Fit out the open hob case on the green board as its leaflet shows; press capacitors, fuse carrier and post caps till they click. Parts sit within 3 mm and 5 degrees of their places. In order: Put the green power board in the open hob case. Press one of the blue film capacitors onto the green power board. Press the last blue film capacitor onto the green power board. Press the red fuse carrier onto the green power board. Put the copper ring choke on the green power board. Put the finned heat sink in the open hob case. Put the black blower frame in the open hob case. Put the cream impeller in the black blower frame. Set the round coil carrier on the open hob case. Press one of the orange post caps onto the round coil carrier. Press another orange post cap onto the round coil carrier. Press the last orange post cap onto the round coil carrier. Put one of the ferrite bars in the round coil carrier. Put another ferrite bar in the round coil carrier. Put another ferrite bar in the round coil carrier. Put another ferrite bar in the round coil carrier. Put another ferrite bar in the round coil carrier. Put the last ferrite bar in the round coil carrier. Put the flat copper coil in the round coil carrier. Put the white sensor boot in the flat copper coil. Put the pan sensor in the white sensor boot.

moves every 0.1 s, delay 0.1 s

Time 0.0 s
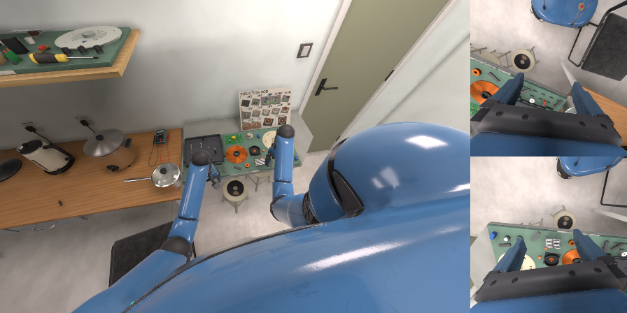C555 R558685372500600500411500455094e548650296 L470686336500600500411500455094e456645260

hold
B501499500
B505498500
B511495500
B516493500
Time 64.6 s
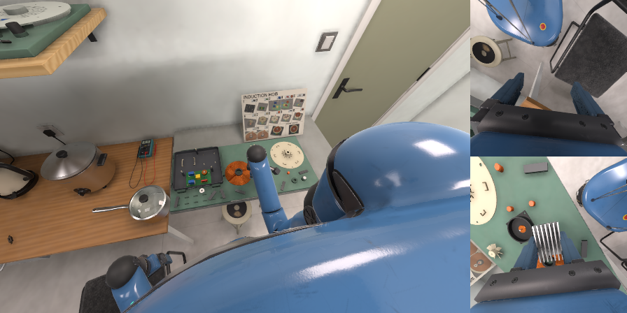C555 R529681348514598513468517407044e545654270 L426693248500600500422500438094e477643188

R453496516504535512500
R453496515502535511500
R453497515500535511500
R454497515498535510500
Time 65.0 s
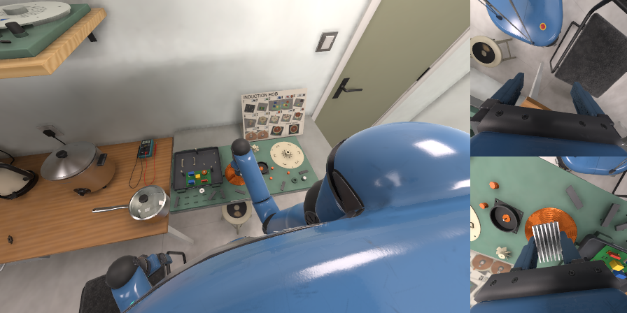C555 R509679355504599512423511438044e540654281 L426693248500600500422500438094e477643187

R454496515497535509500
R454496514495535508500
R454496514494535506500
R454496514494536505500
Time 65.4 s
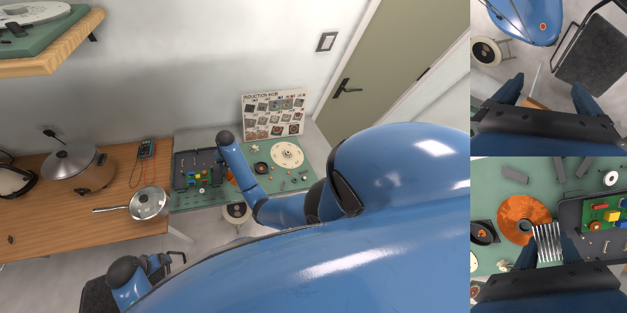C555 R488678361497600506401498486044e531650293 L426693248500600500422500438094e477643187

R454496514494536505500
R454496515494536506500
R454496515495535506500
R453496515495535506500
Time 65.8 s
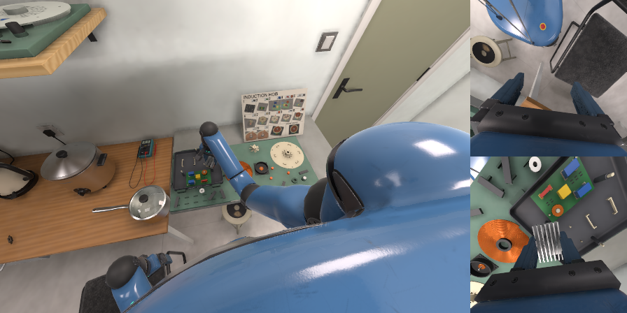C555 R468677367491600499409492540044e520643305 L426693248500600500422500438094e477643187

R454496515494536506500
R454496515494536505500
R454497516493535505500
R455506515493534505500
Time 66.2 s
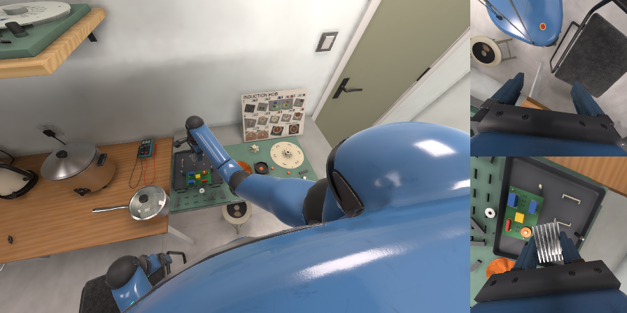C555 R448675374483599497442493581044e509634314 L426693248500600500422500438094e477643187

R458517514493532504500
R471528510495523503500
R484533506497513502500
R494529502
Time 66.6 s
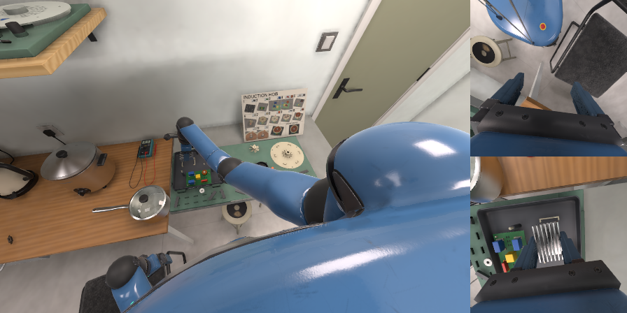C555 R433684378477597495479500598044e500623321 L426693248500600500422500438094e477643187

R499518501500502501500
hold
R502502501
R501500500
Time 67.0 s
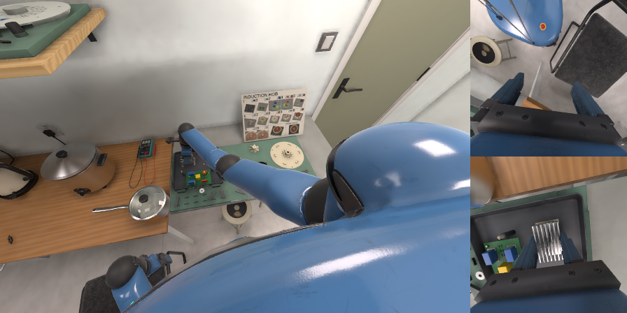C555 R431691379476597495482500598044e498620323 L426693248500600500422500438094e477643187

hold
R500500500
R500503500
R500505500
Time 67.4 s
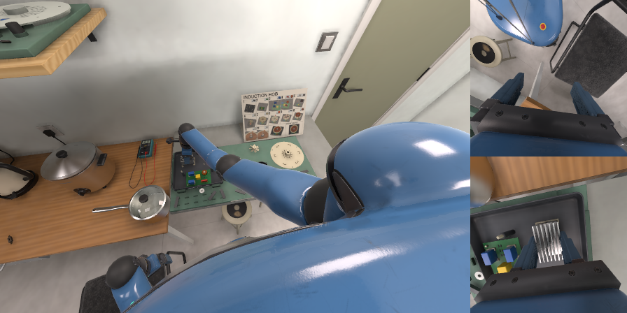C555 R432692379476597495482500598044e498620323 L426693248500600500422500438094e477643187

R500505500
R501505500
R501505500
R500504500
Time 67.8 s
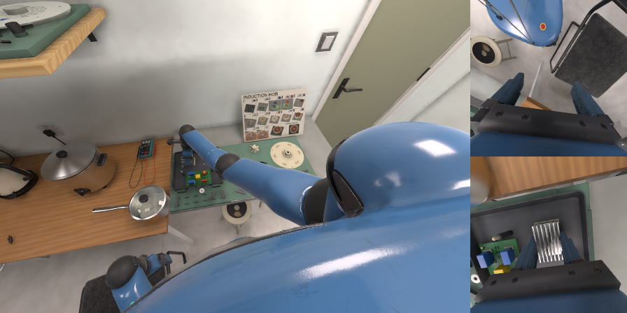C555 R432694379476597495482500598044e497619323 L426693248500600500422500438094e477643187

hold
hold
hold
R500502499
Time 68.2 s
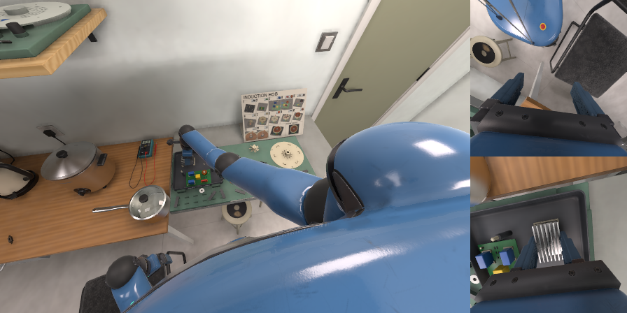C555 R431694379477597496482500598044e497618324 L426693248500600500422500438094e477643188

R499501499
R499501499500499501500
R499501499500498501500
R499499500
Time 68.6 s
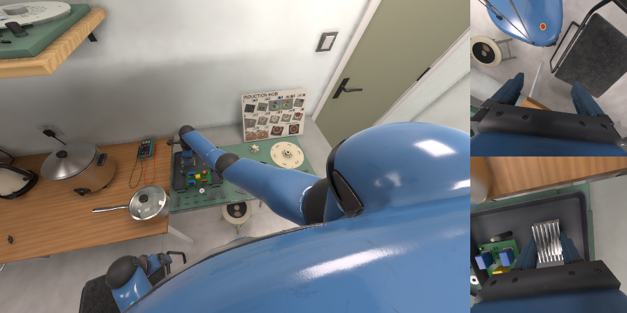C555 R431695379476597496481500598044e497619323 L426693248500600500422500438094e477643187

hold
R498499500500501500500
hold
R499500500
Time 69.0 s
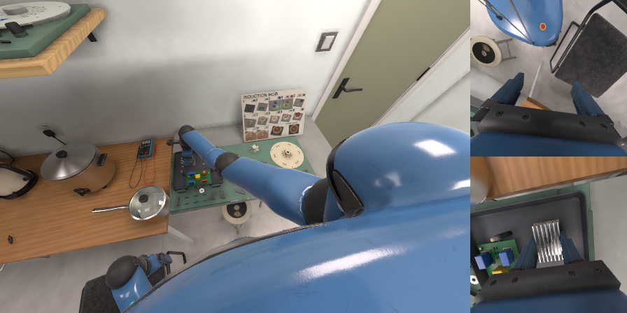C555 R431695379477597496482500598044e496618324 L426693248500600500422500438094e477643188

R500501500
hold
hold
hold
R501501499
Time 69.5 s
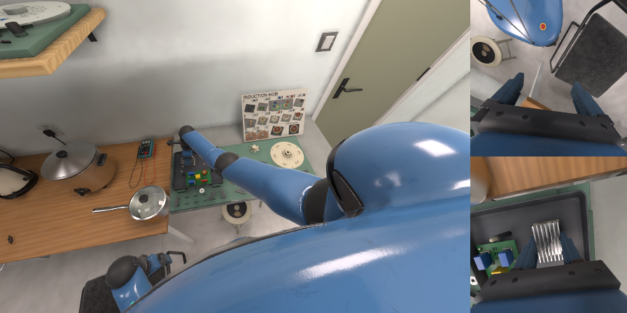C555 R431695379476597496482500598044e497618324 L426693248500600500422500438094e477643187

R501503500500500500515
R501503500
hold
hold
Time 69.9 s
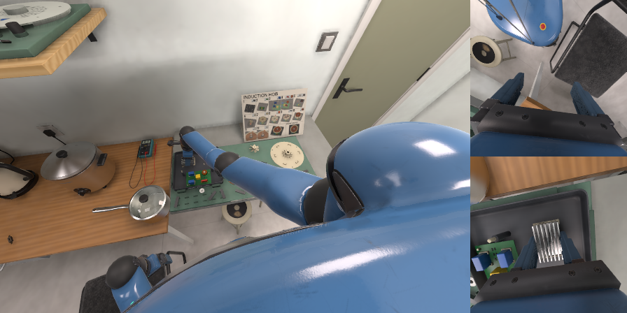C555 R432696379476597496482500598044e497618324 L426693248500600500422500438094e477643187

hold
hold
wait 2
R500494500
R500486500
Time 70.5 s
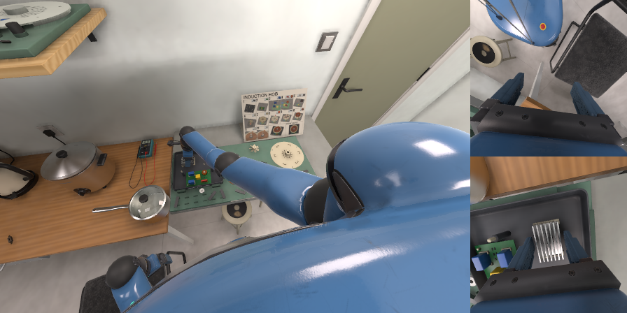C555 R432696379476597496482500598059e497618324 L426693248500600500422500438094e477643188

R502476500
R507469499500500500532
R523470498500499499500
R540476496500498497500
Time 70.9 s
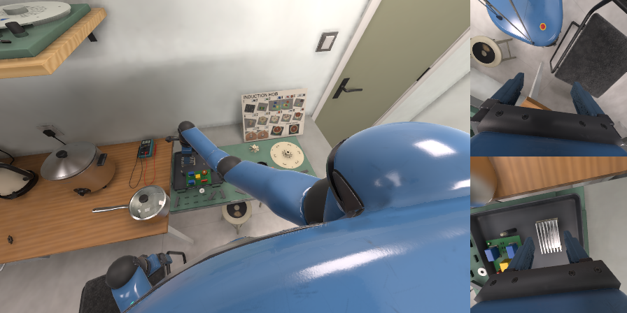C555 R433686379476597496482500598059e500622321 L426693248500600500422500438094e477643187

R551488495501498496500
R555499495501498496500
R557505495500497496500
R556506495500497496500
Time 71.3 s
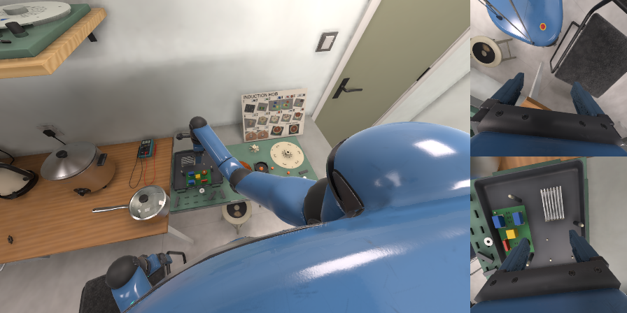C555 R453680377480598497479499598086e511634315 L426693248500600500422500438094e477643188

R556506495501497496500
R556505495501497496500
R557505495501498496500
R557506495501498496500
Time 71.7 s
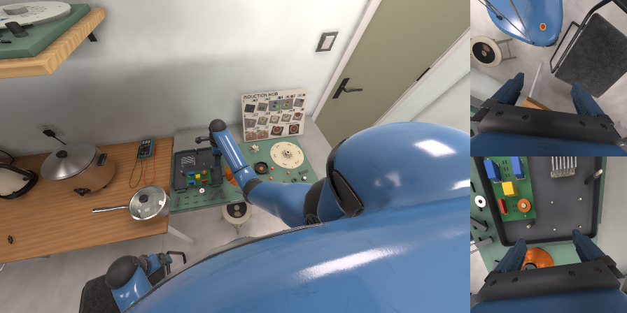C555 R477682375486599498475498597091e524643308 L426693248500600500422500438094e477643188

R557506495500497496500
R556505495500497496500
R556505495501498496500
R556505495501498496500
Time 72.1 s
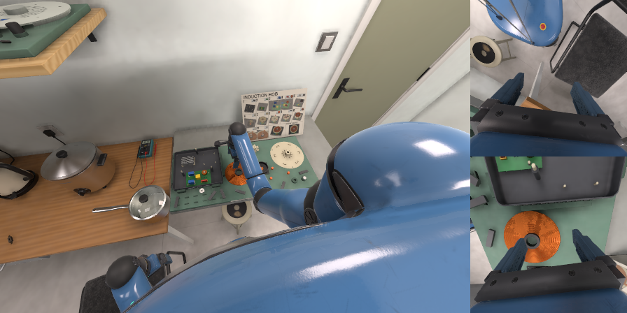C555 R502684373491600499471499596091e534648301 L426693248500600500422500438094e477643188

R556505495500497496500
R555505495500497495500
R550506495501498496500
R543505496501498497500
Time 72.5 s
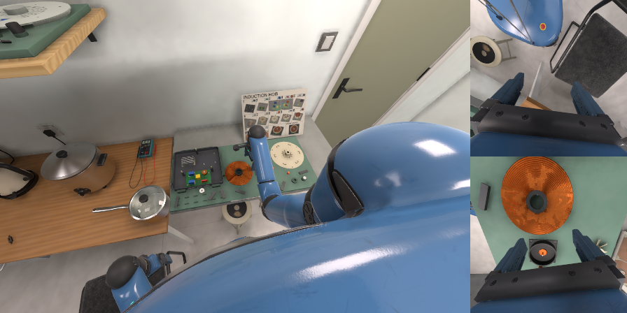C555 R526686371496600499467499595091e541650296 L426693248500600500422500438094e477643188

R531505498500498497500
R518505499
R508503499
hold
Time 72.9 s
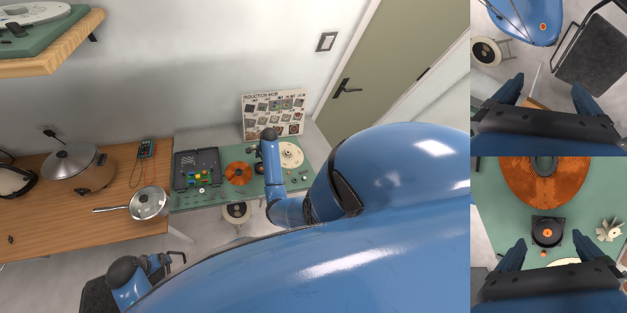C555 R540689370499600500465500594091e544651293 L426693248500600500422500438094e477643188

hold
R500500500
R500501500
R500505500
R500511500
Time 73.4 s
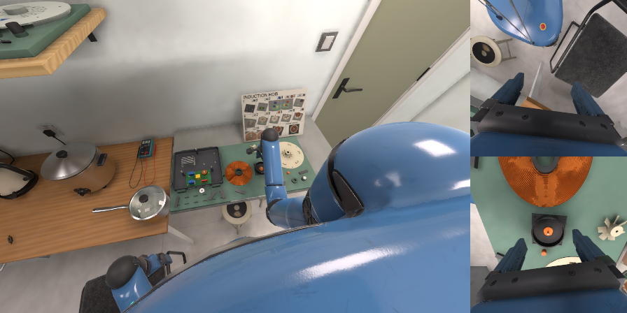C555 R541689370500600500465500594091e544651293 L426693248500600500422500438094e477643188

R500517500
R500521499
R501518499
R501512500
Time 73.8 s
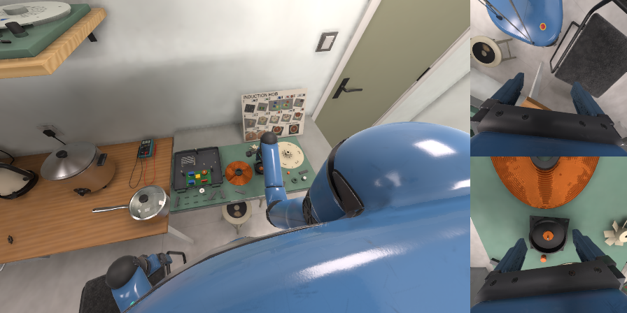C555 R541696369500600500465500594091e544652291 L426693248500600500422500438094e477643188

R500506500
hold
hold
R500499500500500500460
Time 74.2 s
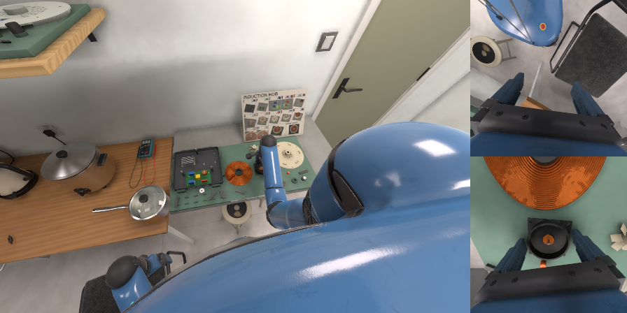C555 R541699369500600500465500594091e544652290 L426693248500600500422500438094e477643188

R500500500500501500460
R500500500500501500460
R500500500500500500500
R500499500500499500460
R500499500500500500490
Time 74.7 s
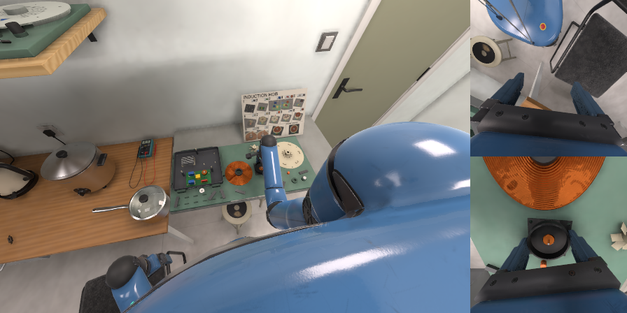C555 R541700369500600500466500594076e544652290 L426693248500600500422500438094e477643188

R500500500500500500490
R500500500500500500490
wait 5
R500494500
R498488500
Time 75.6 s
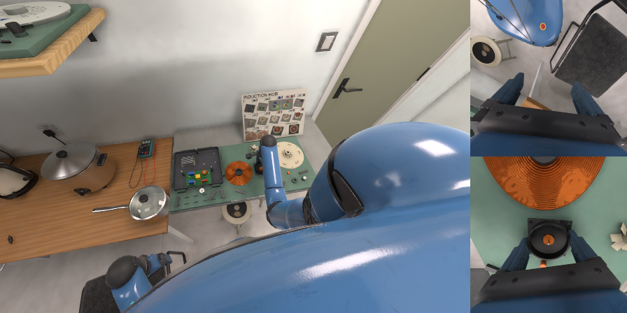C555 R541700369500600500466500594076e544652290 L426693248500600500422500438094e477643188

R489482502
R478480505500499500500
R465484508
R456490509500499500500
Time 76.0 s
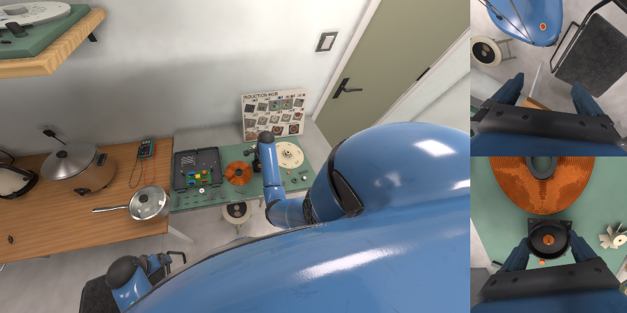C555 R534692371500600500465500594076e542651294 L426693248500600500422500438094e477643188

R451494511500498500500
R450495511
R450496510500499501500
R451496510500498501500
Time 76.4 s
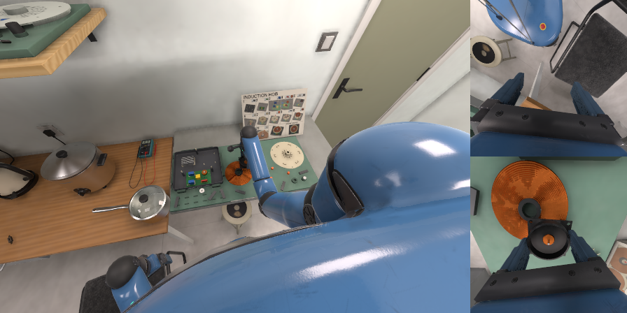C555 R515689375501600500463500593076e536649300 L426693248500600500422500438094e477643187

R451496511
R450496511500499501500
R450496511500498501500
R451496510
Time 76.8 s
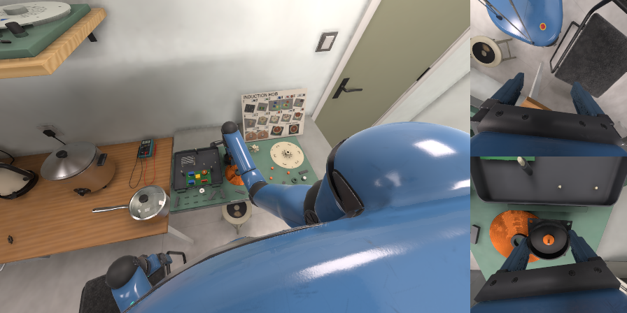C555 R493688380500600499461501592076e527643309 L426693248500600500422500438094e477643188

R451497510501499500500
R452499510501499500500
R458505509500498501500
R468511507
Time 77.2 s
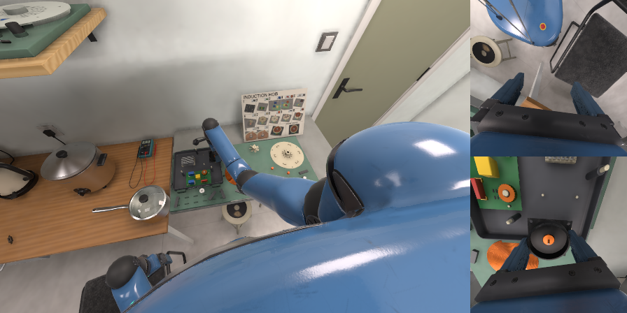C555 R472687384501600500459501591076e515635317 L426693248500600500422500438094e477643187

R483513504
R495511501
R500507500
hold
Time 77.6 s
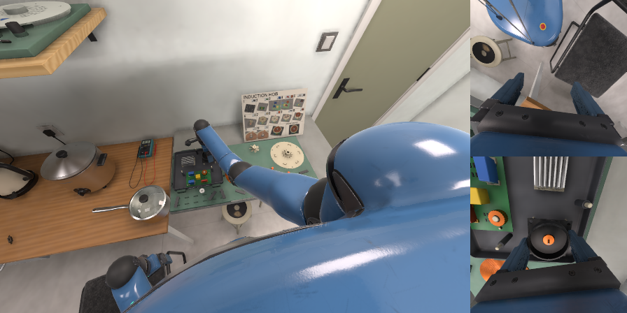C555 R463692386500600499458501591076e509629321 L426693248500600500422500438094e477643187

hold
hold
R501503500
R501506500
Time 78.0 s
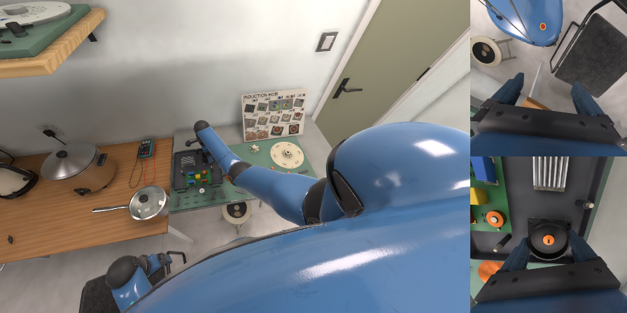C555 R462693386499600500458500591076e509629321 L426693248500600500422500438094e477643187

R500507500
R500506500
R500505499
R500503500
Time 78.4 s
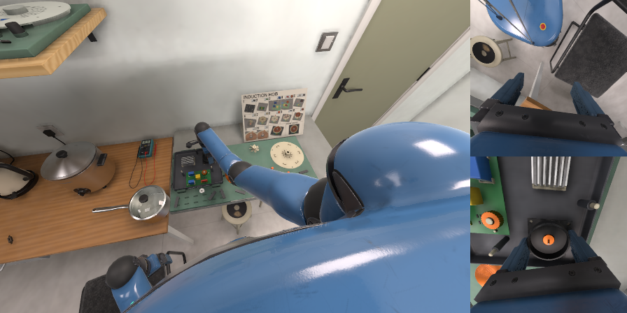C555 R463696386500600499458500591076e509629321 L426693248500600500422500438094e477643187

R500502500
hold
hold
hold
R500501500
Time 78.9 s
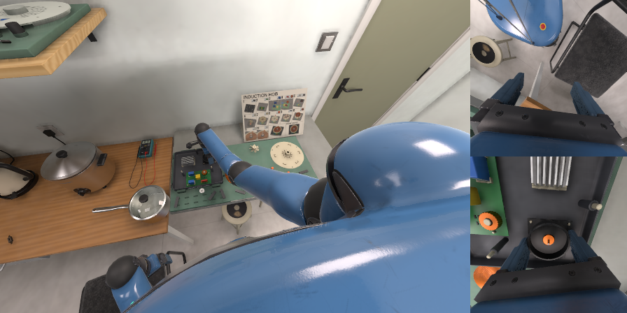C555 R463697386499600500458500591076e509629321 L426693248500600500422500438094e477643187

R500503500
R500503500
R500502500500500500515
R500501500
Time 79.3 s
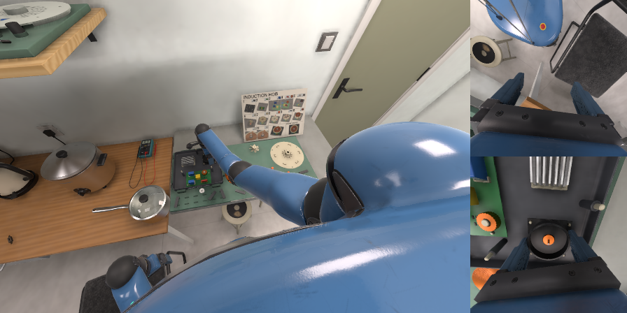C555 R463698386500600499458500591076e509628321 L426693248500600500422500438094e477643187

hold
hold
hold
hold
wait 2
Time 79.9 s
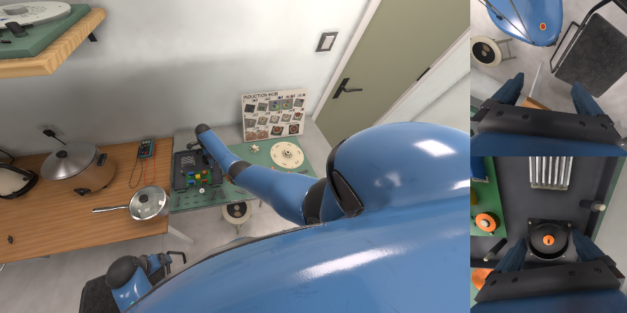C555 R463699386500600499458500591091e509628321 L426693248500600500422500438094e477643187

R500494500
R501487500
R505477501
R513471503500500500460
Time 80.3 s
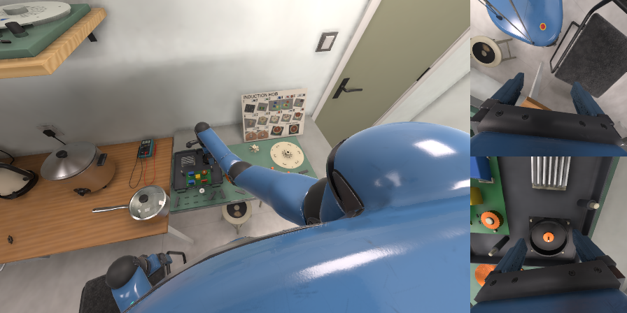C555 R463695386499600500458500591091e509629321 L426693248500600500422500438094e477643187

R529476508500499500460
R543486512500499500460
R550496514
R551501515500499499500
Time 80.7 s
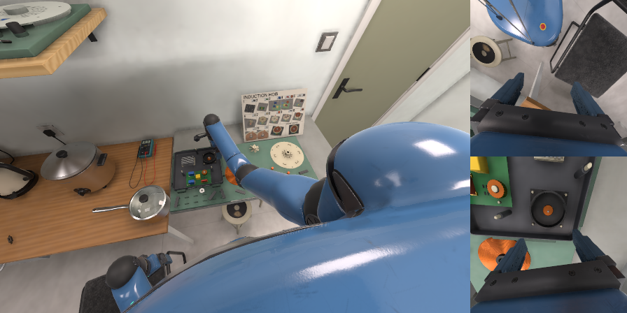C555 R477686390499600500457500590085e515633321 L426693248500600500422500438094e477643188

R552503515500498499462
R551503515
R551503514
R551502514500499500500
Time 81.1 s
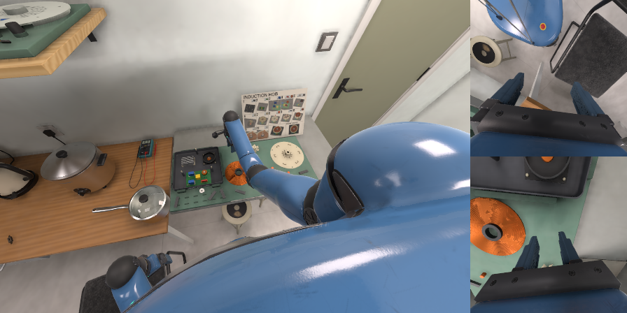C555 R500687397499600500456500590040e525635322 L426693248500600500422500438094e477643188

R551502515
R550503515500499499500
R546503513
R539502511
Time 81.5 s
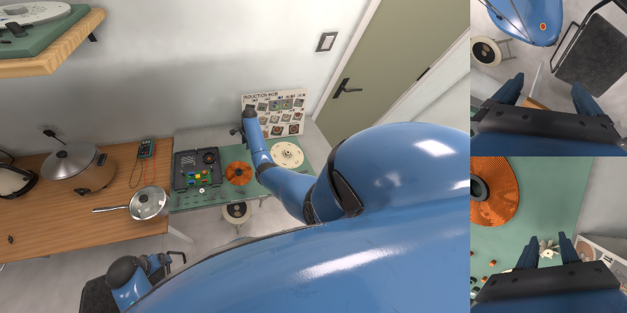C555 R522688403500600500454500589040e534635324 L426693248500600500422500438094e477643188

R527501508500499500500
R516500505
R507500502
hold
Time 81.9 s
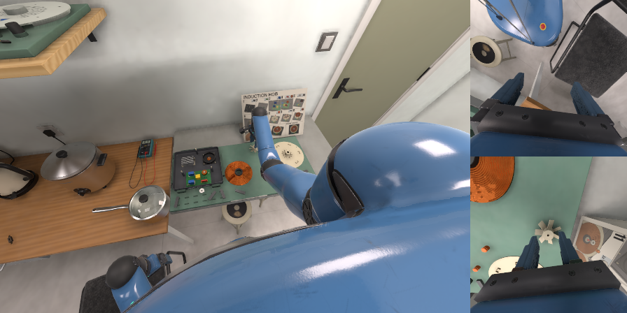C555 R532689406499600499454500589040e540634327 L426693248500600500422500438094e477643187

R500499500
hold
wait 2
R500504500
R500509499
